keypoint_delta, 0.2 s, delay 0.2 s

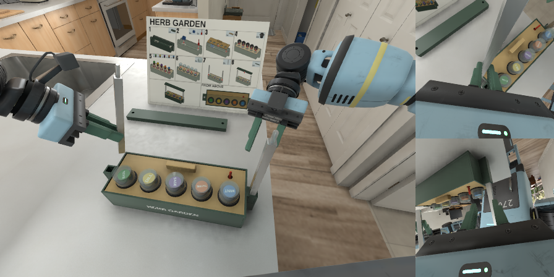R 109 289 238, -40 51 -76, 88 -1 -47, 34. L -203 278 276, 54 79 28, 45 0 -89, 13. Base. Head -6 47. Camera 1341, 0 73 68, 100 0 0

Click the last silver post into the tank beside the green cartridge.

R500500500 L467507500525480477547480457 B500500500
